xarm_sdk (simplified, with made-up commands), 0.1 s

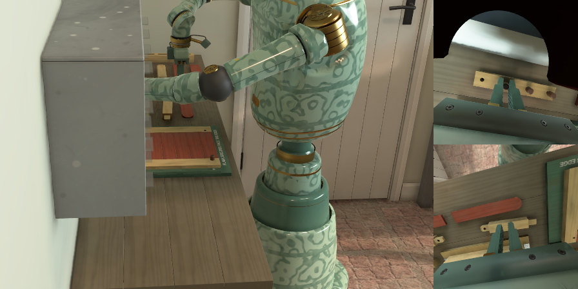R 327 -274 114, -1 0 -100, 14 99 0, 12. L 615 46 24, 26 -5 -96, -15 -99 1, 12. Base. Camera 776 1682 867, -26 -86 -44, -96 27 4
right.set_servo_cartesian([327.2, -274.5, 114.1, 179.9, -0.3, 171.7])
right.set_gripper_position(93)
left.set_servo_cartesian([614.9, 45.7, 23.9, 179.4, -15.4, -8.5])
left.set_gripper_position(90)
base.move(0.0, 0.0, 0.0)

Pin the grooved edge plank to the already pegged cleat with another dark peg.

right.set_servo_cartesian([326.4, -274.3, 114.7, 180.0, -0.2, 171.7])
left.set_servo_cartesian([614.6, 46.4, 41.3, 179.6, -15.5, -8.4])
left.set_gripper_position(2)
base.move(0.0, 0.1, 0.0)
